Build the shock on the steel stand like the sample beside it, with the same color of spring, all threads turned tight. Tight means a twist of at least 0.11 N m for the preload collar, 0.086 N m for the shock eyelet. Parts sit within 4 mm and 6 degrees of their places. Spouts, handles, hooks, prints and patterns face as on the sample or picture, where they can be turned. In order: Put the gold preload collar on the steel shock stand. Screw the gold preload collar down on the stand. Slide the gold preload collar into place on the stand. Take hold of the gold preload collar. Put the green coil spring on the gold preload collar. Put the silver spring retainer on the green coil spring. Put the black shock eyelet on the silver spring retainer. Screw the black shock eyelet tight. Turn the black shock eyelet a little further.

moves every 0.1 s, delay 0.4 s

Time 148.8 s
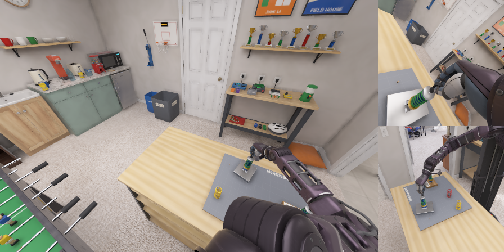C539 R591645363500598521500479598004t512530604i520547605m505547605r491536547l482535543e592599265 E458538

hold
R499500501500501500500
R500501502
R500502502499501500500
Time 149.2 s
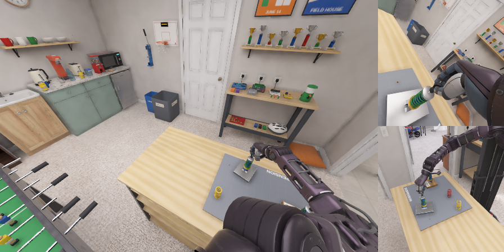C539 R591646363499598520500480598004t512530604i520547605m505547605r491536547l482535543e593599265 E458538

R500502502
R500503502
R500504502
R499505501
R498505500500500500500
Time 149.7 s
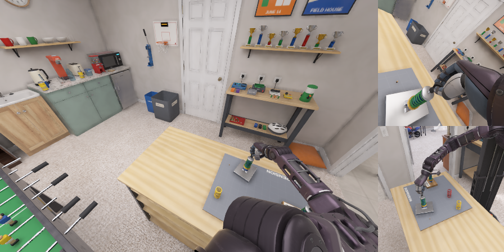C539 R592646364499598519501481598003t512531603i520547605m505547605r491536547l482535543e593599267 E458538

R497506499
R497507498
hold
Rt501508498i498493497m500493496
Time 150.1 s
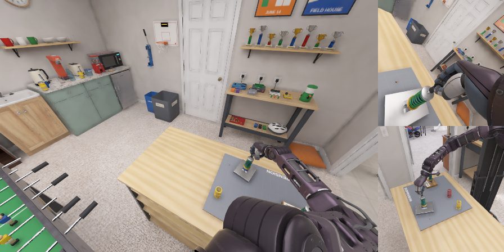C539 R592647365499598519501481598004t512531603i520547605m505547605r491536547l482535543e592599267 E458538

hold
hold
R499501499
R499499500t502510497i500495499m500495498
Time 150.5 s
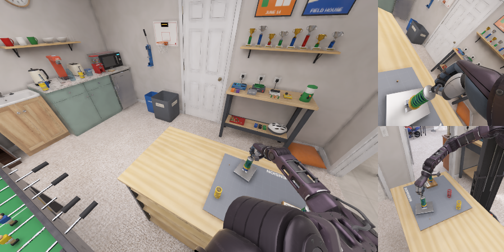C539 R592648364499598519501481598004t512531603i520547605m505547605r491536547l482535543e592600267 E458538

R499498499
R498498498
R497498498
hold
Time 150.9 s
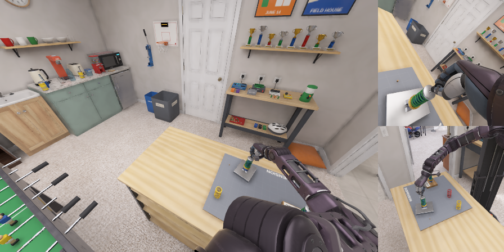C539 R592648364499598519501481598004t512530604i519547605m505546604r491536547l482535543e592599267 E458538

hold
hold
R499499500498500501500
R498499500496500502500
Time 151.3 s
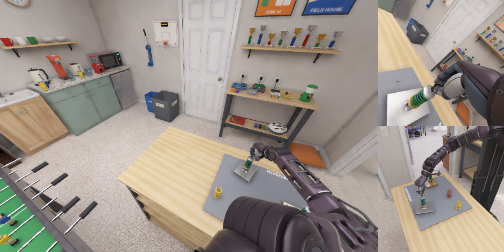C539 R591647363499598519501481598004t513530604i520547605m506547604r491536547l482535543e592599266 E458538

R498499500495500502500
R498499500496500502500
hold
hold
hold
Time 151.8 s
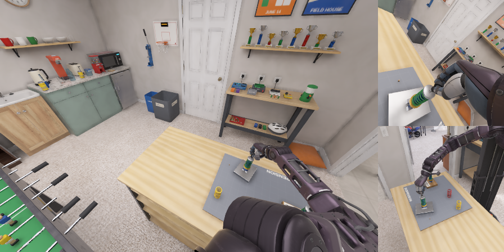C539 R591647363497599516501484599004t513530604i520547605m506547604r491536547l482535543e593598268 E458538

R498500500
R498501500499500500500
R498502500
R498502500
Ri498494498
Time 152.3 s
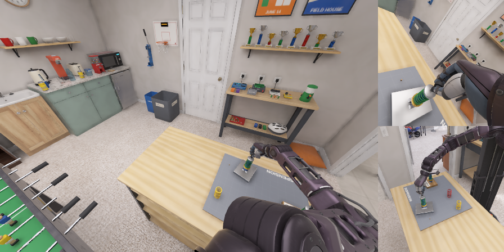C539 R591647363496599513502487599004t513530604i520547605m506547604r491536547l482535543e593597268 E458538

R499501501
R499500501499500500500
R499500502
R499501501499500500500
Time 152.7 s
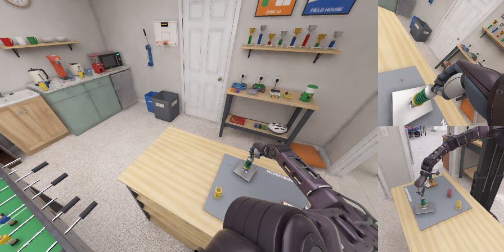C539 R591648363495599512502488599004t513530604i520547605m506547604r491536547l482535543e593597269 E458538

R499501500499500501500
hold
hold
Rt500511497m499496499
